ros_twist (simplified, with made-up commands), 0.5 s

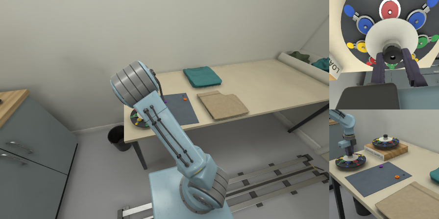R 548 186 84, 0 0 -100, -99 -12 0, 29. Camera 17 167 639, 65 -15 -74, -23 -97 0

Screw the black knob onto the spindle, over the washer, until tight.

twist: {linear: {x: -0.013, y: -0.027, z: 0.000}, angular: {x: 0.00, y: 0.00, z: -2.17}}
gripper: {position: 0.001}
